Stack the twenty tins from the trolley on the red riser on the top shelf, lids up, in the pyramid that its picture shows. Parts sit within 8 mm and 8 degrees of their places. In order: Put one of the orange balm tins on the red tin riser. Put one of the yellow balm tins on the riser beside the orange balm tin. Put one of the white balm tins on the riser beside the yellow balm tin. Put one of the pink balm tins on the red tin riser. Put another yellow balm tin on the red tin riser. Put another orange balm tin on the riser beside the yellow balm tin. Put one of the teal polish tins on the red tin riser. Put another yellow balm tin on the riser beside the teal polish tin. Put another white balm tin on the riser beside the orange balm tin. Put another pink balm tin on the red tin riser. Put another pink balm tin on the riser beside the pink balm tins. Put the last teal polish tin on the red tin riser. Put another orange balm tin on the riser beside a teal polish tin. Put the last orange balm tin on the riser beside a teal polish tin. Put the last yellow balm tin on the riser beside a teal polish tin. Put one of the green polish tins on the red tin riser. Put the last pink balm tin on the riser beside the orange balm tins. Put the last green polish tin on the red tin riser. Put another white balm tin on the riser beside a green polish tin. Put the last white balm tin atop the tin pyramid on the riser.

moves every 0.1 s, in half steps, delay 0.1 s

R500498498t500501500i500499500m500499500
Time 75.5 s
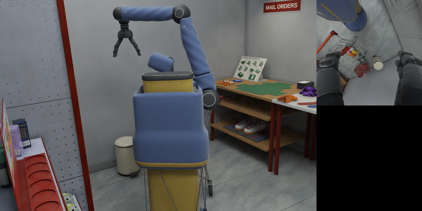C516 R439557787499600500401499514152t500408677i515590678m485590678e536496733

R510512506500494500500t500509500i500491500m500491500e526500526
R524536520500486500500t500512500i500488500m500488500e561502563
R542556535500474502500t500511500i500489500m500489500e583510599
R555572545500466502500t500509499i500490499m500490499e595518611
R561580549500460502500t500507500i500489500m500489500e595522603
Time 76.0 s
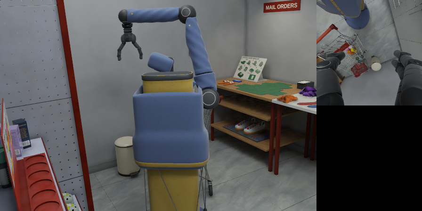C516 R447568794499600500400499497132t500422677i515576679m485576679e551498750

R563588549500454502500t500506500i500489500m500489500e593524589
R563588549502450502500t500506500i500489500m500489500
R565588551502448502500t500507500i500489500m500489500
R565590555502446502500t500507500i500489500m500489500
R565594557502444502500t500508500i500489500m500489500
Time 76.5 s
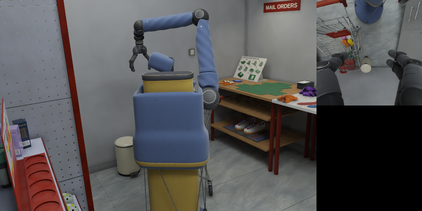C516 R465593808498600500412498452105t500432677i515559678m485559678e574505769

R563592555502442502500t500508500i500495500m500495500e563526541
R563592555504440502500t500509500i500495500m500495500e558524533
R563590553504440502500t500509500i500496500m500496500e552524531
R561590553504438502500t500504500i500500499m500500499e546526531
R561590555504436502500t500506499i500493499m500493499e542526531
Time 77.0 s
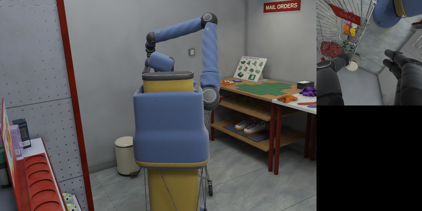C516 R481616822496600500447498416085t500444677i515551678m485551678e586510776

R559588553504438502500t500501500i500499500m500499500e536526530
R561590553504438502500t500502499i500498500m500498500e534526530
R559590553506438502500t500502500i500502500m500502500e528528530
R559588551506438502500i500501500m500501500e524528530
R559592551506438502500e522530532
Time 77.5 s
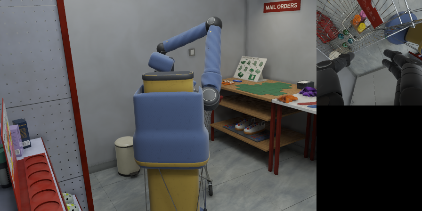C516 R499643838494600500508500400080t500448676i515550678m485550678e598518786

R557592553506438502500
R557594553506438502500
R557596553508438502500e510536538
R555598553508438500500
R551598551508440500500
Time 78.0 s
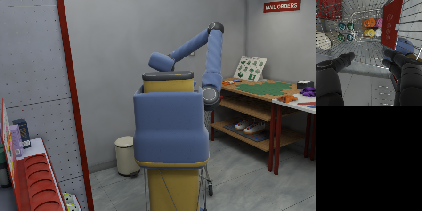C516 R515669852492600500561505421079t500448677i515550678m485550678e601527795

R549604551508440502500e501548548
R543606547508442502500e495550548
R535608544506446500500e489556552
R526614536506448500500e485564558
R522618530508450502500e483568558
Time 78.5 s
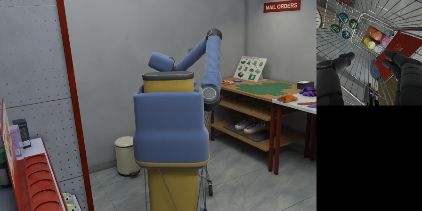C516 R526696863491600500591508459079t500448677i515550678m485550678e600538806

R522618518508454502500e485568554
R524618506506458500500e501578554
R528614494506466500500e513584550
R534616486504476500500e515582546
R532614484504486500500e531594546
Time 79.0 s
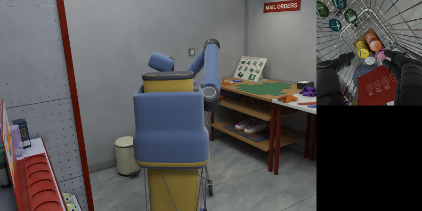C516 R534732865490600500599510498079t500448677i515550678m485550678e600561822

R524604486e563618543
R516586492e572622535
R508568496e558606525
R500542500e532570516
R498518498
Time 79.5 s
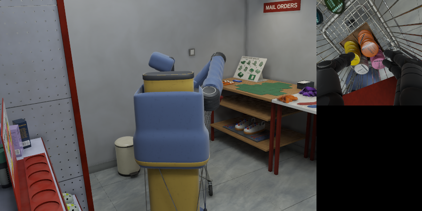C516 R538753863490599501599510500079t500448677i515550678m485550678e613587830

hold
hold
hold
hold
R498496498
hold
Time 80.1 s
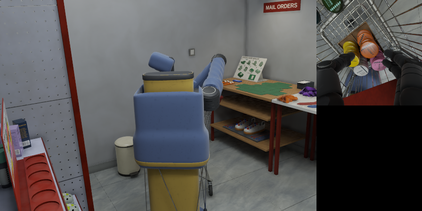C516 R538754863490600501600510500079t500448677i515550678m485550678e614588830

hold
hold
R496512502500496500500e514532506
R494526504500492500500e522558510
R494536504e528570510
R494534504502496500500e526568508
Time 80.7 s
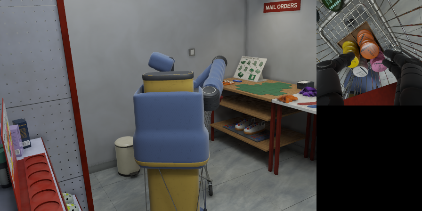C516 R538757864490600501599510503079t500448677i515550678m485550678e617596831

R496528504e520560506
R496522502e510550506
Re504528504
R496502498500500500500
hold
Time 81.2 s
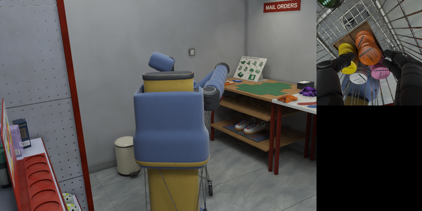C516 R537764865490600501599510505079t500448677i515550678m485550678e620605832

hold
R500496500t500504500i500496500m500496500
Rt500505500i500495500m500495500
Rt500505500i500495500m500495500
Rt500505500i500495500m500495500
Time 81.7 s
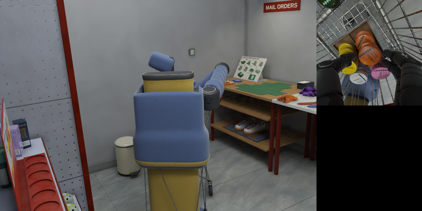C516 R537764865490599501599510505073t500452677i515547678m485547678e620605832

Rt500505500i500495500m500495500
Rt500505500i500495500m500495500
Rt500505500i500495500m500495500
Rt500501500i500495500m500500501
Rt500503500i500499500m500498500
Rt500507498i500496499m500495499
Rt500512498i500492499m500491498
Rt500512497i500491498m500491498
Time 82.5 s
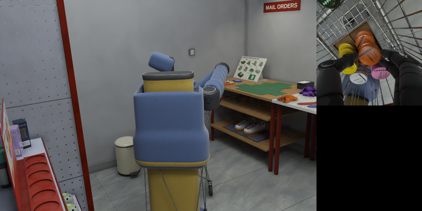C516 R537764865490599501599510505060t500458676i515541678m485541678e620605832

R498494498t500512498i500490499m500490499
R500480496e522512494
R502458494t500512498e538510488
R506434492m500490498e536484484
R502412492
R490396498
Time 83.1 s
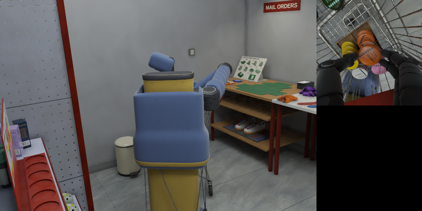C516 R538756864490599501599510505060t500459676i515540678m485541678e626604829

R474382506
R464380514498510498500
R460378516496520498500e478434488
R466374512496536500500e486434482
R476374504496548500500e500438476
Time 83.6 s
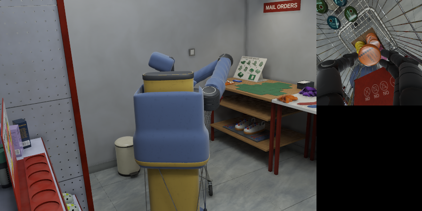C516 R531722867490600502599510494060t500458676i515540678m485540678e625582824

R494372494496556500500e516442470
R510374488496560500500e528446464
R524380486496562500500e538450460
R536388484494562500500e541456457
R548400485494562500500e549464453
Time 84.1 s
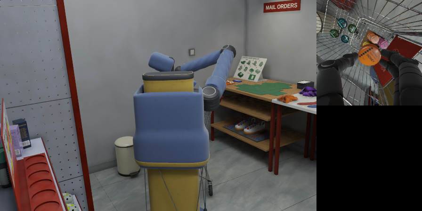C516 R532692865491600504585510448060t500458676i515540678m485540678e630569815

R558410487496562500500e551464449
R568414487496564500500e553458441
R572420487496562500500e553462441
R574426489496562500500e555478445
R578430489496562500500e555480443
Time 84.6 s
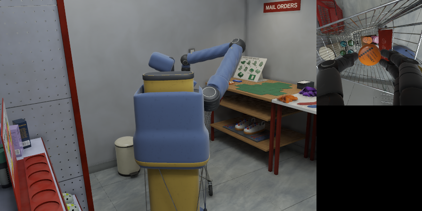C516 R550666861492600506537508407060t500458676i515540678m485540678e647557797

R582432489496564500500e551472435
R582434489498562502500e549476437
R584434489498562502500e543468431
R588434491498562502500e535462426
R590432489496564502500e537474430
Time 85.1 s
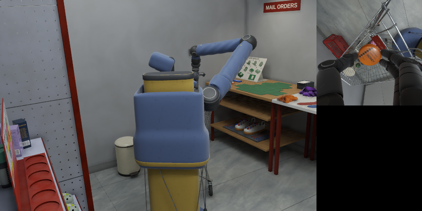C516 R573649858493600507479506402060t500458676i515540678m485540678e660548777

R594432489496564502500e543490437
R602430489498562500500e545498439
R604432489498560500500e539496438
R598436489498554500500e521472430
R594436491498550500500e503450422
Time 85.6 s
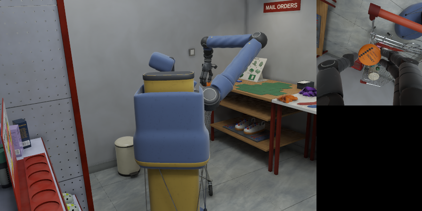C516 R597633854495599509433503426060t500458676i515540678m485540678e669547762

R580444491500540500500e501460436
R566454493500530500500e507484458
R540476498500516498500
R512490500500506498500
hold
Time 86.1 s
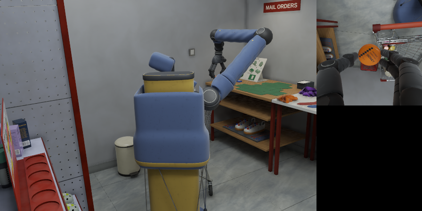C516 R616621852495599510412501452060t500458676i515540678m485540678e671539747

hold
hold
hold
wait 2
R496496496
hold
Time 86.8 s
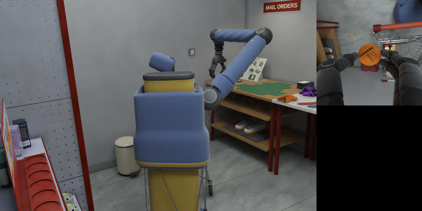C516 R616621852496599509412501452060t500458676i515540678m485540678e670539748

hold
hold
hold
R498490498e502496502
R498482498e502486502
R496472498e504478502
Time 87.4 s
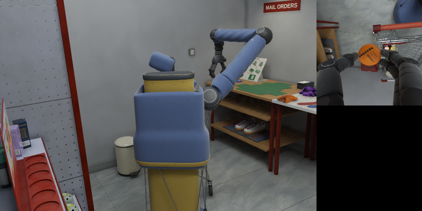C516 R616620852496599509412501452060t500458676i515540678m485540678e670538747

R496466498e504472504
R498458498e504466502
R498450498e502460502
R498444498e500458500
R496446498e500458502
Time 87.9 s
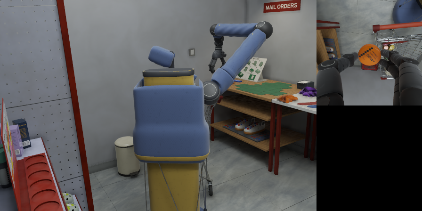C516 R616608852496599509412501452060t500458676i515540678m485540678e670526747

R496450498e502460502
R498452498e502460502
R498454498e504462502
R498456498e504462502
R498454498e502460502
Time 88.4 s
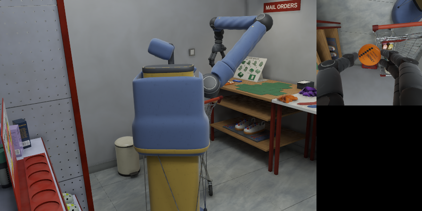C516 R616596852496599509412501452060t500458676i515540678m485540678e670515747

R496452498e502460502
R496454498e504462502
R496454498e504462502
R498456498e504462502
R498454496e502462502
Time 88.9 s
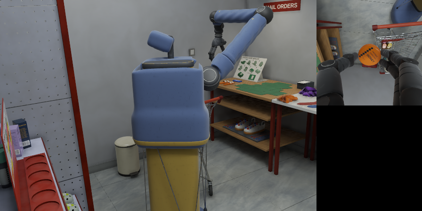C516 R616585852496599509412501452060t500458676i515540678m485540678e670503747

R498454496e502462502
R496456498e504464502
R496456498e502462502
R496456498e502462502
R498456498e504464502
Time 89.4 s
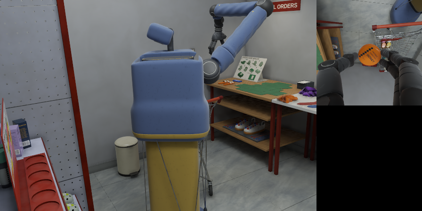C516 R616574852496599509412501452060t500458676i515540678m485540678e670492747

R498454498e504462502
R498454498e504462502
R496454496e504462502
R496454496e502462502
R496454498e502462502
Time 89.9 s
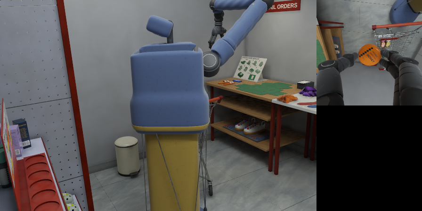C516 R616563852496599509412501452060t500458676i515540678m485540678e670483747

R496456498e502464502
R498458498e504466502
R498460498e504466502
R496458498e504464502
R496462496i500490497e504466504
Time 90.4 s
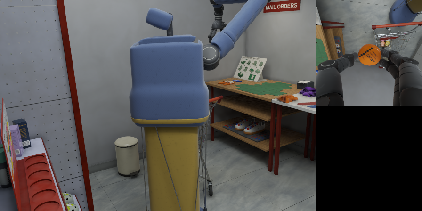C516 R616552852496599509412501452060t500458676i515540678m485540678e670470747

R496468496e506468504
R498478498e506480504
R498486498
hold
hold
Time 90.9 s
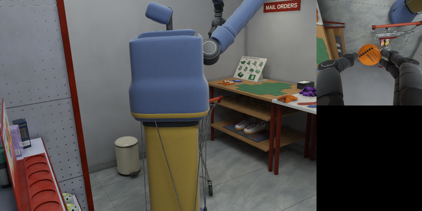C516 R616547852496599509412501452059t500458676i515540677m485540678e670465748

hold
hold
hold
B498500503
B495501508
B490501513
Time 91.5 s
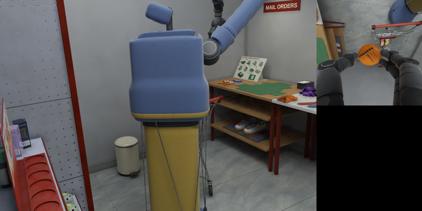C516 R615547853496599509413501451059t500458676i515540677m485540678e669465748

B486502518
B482502524
B479503530
B475503536
B471503540
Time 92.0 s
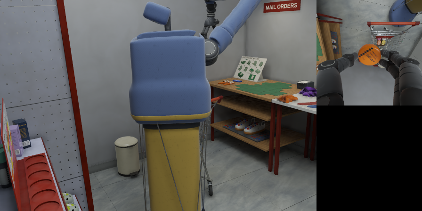C516 R596547852495599509418501443059t500458676i515540677m485540678e661465753

B467503545
B464504549
B460504555
B458504558
B455504562
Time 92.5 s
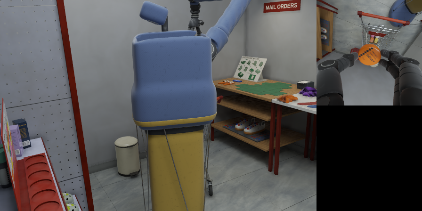C516 R561547845494599508430501428059t500458676i515540677m485540678e643465761

B451504567
B449504571
B447504573
B444504577
B443504579
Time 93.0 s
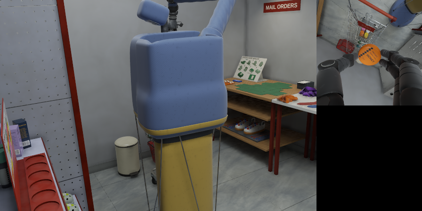C516 R515547825492600506451501413059t500458676i515540677m485540678e616465766

B441504581
B440504583
B439504584
B437504587
B437504587
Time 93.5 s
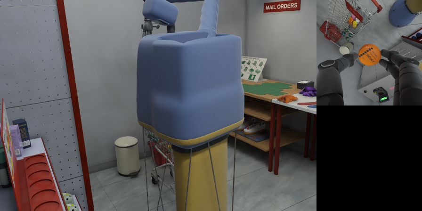C516 R474547793491600503477501403059t500458676i515540677m485540678e591465764

B436504589
B437505587
B436505588
B437504587
B438504586
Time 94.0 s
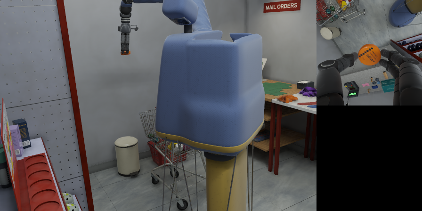C516 R439547741490600500510501401059t500458676i515540677m485540678e560465752

B438504586
B439504583
B441504580
B443504578
B445504575
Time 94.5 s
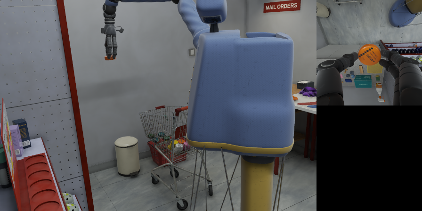C516 R424547684490600497540501408059t500458676i515540677m485540678e535465731

B447504574
B450504570
B451504567
B454504563
Ri500491499 B457504559
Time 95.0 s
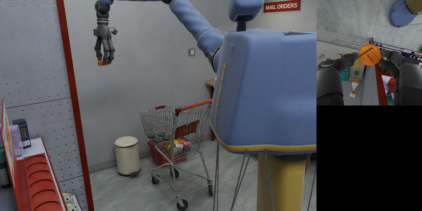C516 R425547635492600495563501422059t500458676i515540677m485540678e520465708

B461503554
B464503550
B468503545
B471503540
B474503535
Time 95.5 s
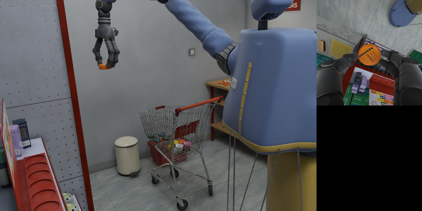C516 R433547600493600493576501435060t500458676i515540678m485540678e512465689

B479503529
B483502524
B487501518
B490501513
B494501508
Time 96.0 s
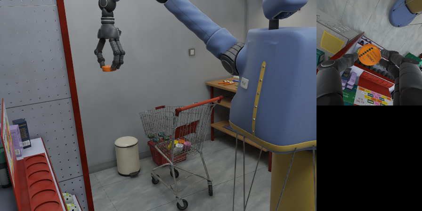C516 R440547584493599493582501443060t500458676i515540678m485540678e510465679

hold
hold
hold
R494510478
R481526456500498500500
